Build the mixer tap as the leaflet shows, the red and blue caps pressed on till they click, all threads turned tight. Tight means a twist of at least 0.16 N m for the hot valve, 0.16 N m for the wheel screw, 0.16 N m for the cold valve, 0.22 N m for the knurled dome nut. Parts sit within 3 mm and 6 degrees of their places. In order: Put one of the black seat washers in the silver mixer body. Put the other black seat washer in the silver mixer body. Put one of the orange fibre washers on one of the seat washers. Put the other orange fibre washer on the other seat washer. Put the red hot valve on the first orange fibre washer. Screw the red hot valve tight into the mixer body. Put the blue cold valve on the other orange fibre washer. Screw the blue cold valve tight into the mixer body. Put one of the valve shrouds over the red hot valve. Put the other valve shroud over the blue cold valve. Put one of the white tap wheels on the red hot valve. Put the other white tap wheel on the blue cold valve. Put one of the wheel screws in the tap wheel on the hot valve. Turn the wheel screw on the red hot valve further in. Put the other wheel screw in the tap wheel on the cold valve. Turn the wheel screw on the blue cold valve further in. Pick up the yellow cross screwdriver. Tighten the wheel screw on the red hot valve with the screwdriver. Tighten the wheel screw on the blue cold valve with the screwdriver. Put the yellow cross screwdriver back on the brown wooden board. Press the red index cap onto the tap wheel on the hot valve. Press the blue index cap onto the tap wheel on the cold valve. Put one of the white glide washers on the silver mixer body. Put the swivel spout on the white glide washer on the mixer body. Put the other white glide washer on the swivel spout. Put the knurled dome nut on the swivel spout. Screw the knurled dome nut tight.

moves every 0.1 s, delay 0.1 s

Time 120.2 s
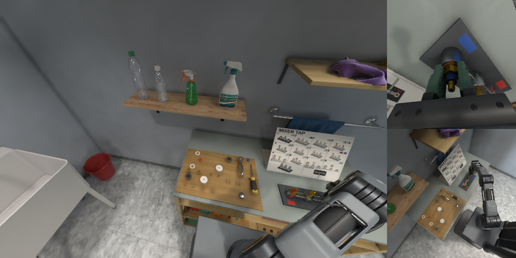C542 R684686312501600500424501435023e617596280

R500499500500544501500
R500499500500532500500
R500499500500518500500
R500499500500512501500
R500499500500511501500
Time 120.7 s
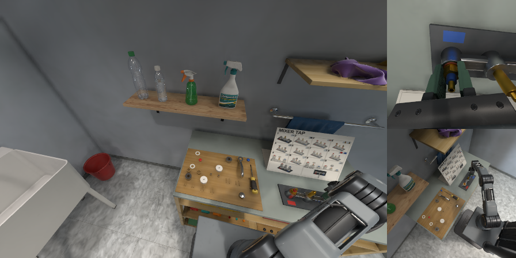C542 R684686312501600500400501495023e617596280

R500499500500511500500
R500499500500511500500
R501499500500509501500
R501499500500506501500
R501499500500505500500
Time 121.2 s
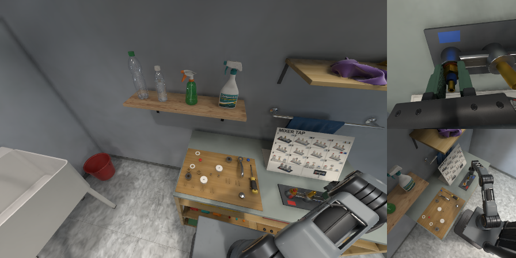C542 R684686312501600500401501513023e617596280

R500499500500504500500
R500499500500504500500
R500499500500504500500
R501499500500505500500
R501499500500505500500
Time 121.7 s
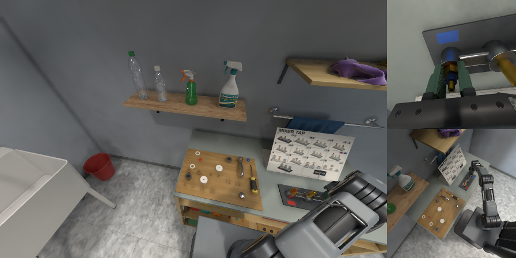C542 R684686312501600500402501520023e617596280

R501499500500504500500
R501499500500504500500
R501499500500505500500
R501499500500505500500
R501499500500505500500
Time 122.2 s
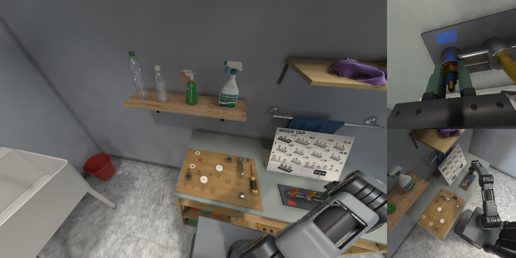C542 R684686312501600500404501527023e617596280

R501499500500505500500
R500500500500499500500
hold
hold
hold
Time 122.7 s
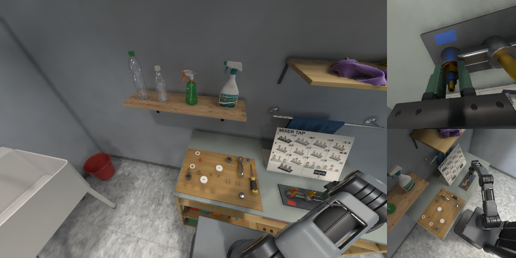C542 R684686312501600500404501529023e617596280

hold
R500500500500503500500
R500500500500506500500
hold
hold
R500500500500504500511
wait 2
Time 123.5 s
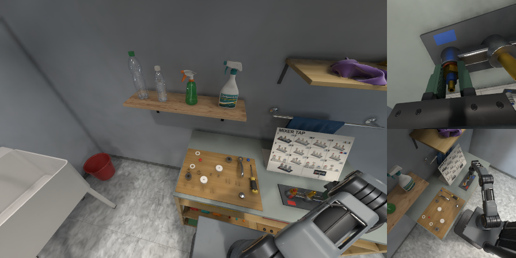C542 R684686312501600500405501531023e617596280

hold
R500498500
R500489500
R499478500500500500517
R496469502500495500500
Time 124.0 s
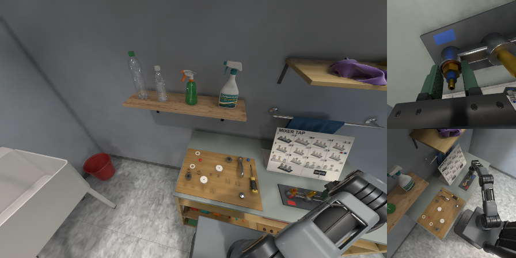C542 R684685312501600500406501534034e616595280

R491467505500488500500
R479473512500481500500
R467482519500475501500
R459490524500471501500
R456497525500470500500
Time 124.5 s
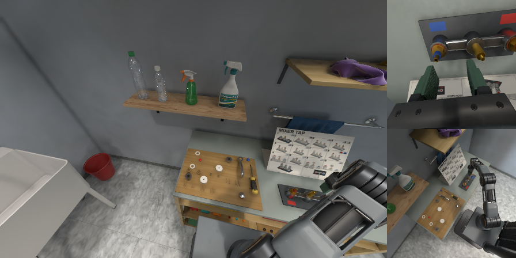C542 R675670317501600500400501507051e609581281

R455501525500470500500
R455503525500470500500
R456505525500470500500
R456506525500470501500
R456507525500470501500
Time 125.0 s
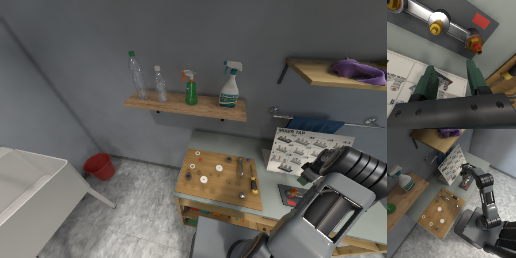C542 R651671331501600500412501452051e598571287

R455507525500470500500
R455506525500470500500
R456506525500470501500
R456506525500470501500
R456507525500470500500
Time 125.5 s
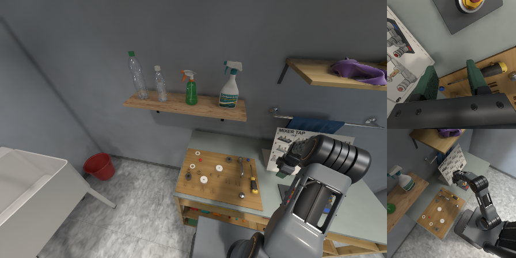C542 R627674345501600500453500412051e587568295

R456507525500470500500
R456507524500470501500
R456506525500470501500
R456506525500470500500
R456507525500470500500
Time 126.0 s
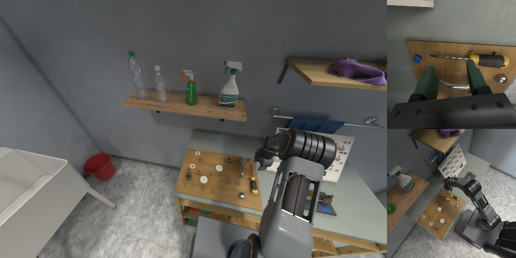C542 R602678359501600500509500400051e575570303

R456507526501470501500
R456507525500470501500
R457507525500470500500
R459509523500471500500
R463512521501474501500
